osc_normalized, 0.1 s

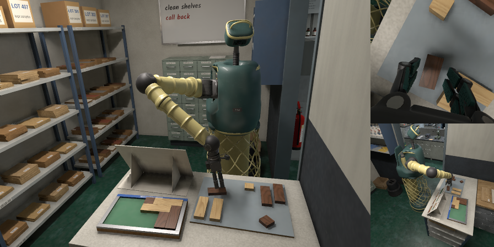R 644 -138 81, -2 15 -99, 100 10 -1, 64. Base. Camera 1777 -173 860, -93 -10 -36, -9 99 -5

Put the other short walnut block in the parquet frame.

[0.001, 0.001, -0.008, 0.000, 0.000, 0.000, -0.15, 0.000, 0.000, 0.000]
